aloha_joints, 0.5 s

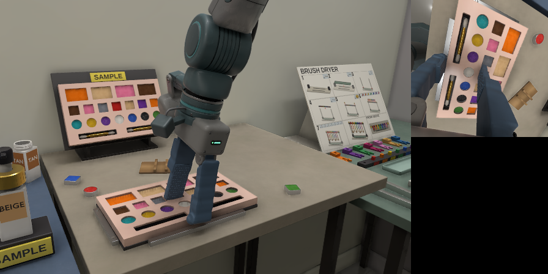R joints 16 12 133 21 25 79, 442 -80 29, 23 9 -97, 90 -41 17, 63. Torso joints 121. Base. Camera 132 315 291, 51 -80 -31, -84 -55 2
[0.283, 0.212, 2.324, 0.373, 0.437, 1.373, 0.70, 0.121, 0.000, 0.000, 0.000]

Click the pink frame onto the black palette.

[0.280, 0.217, 2.331, 0.378, 0.422, 1.366, 0.62, 0.120, 0.000, 0.000, 0.000]
